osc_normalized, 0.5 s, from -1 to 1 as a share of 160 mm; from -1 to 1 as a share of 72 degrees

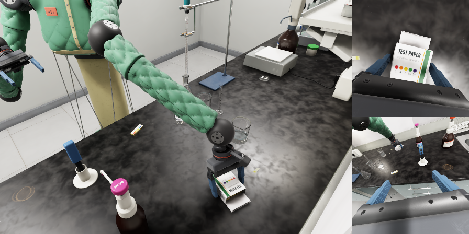R 576 -1 1142, 49 75 -44, 82 -57 -7, 110. L 913 780 869, 30 16 -94, 47 -88 0, 101. Camera 1360 645 1530, -78 -5 -62, -3 100 -5

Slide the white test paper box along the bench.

[-0.001, 0.002, 0.000, 0.000, 0.000, 0.000, -1.00, 0.001, -0.002, -0.005, -0.002, 0.000, 0.000, -0.67]
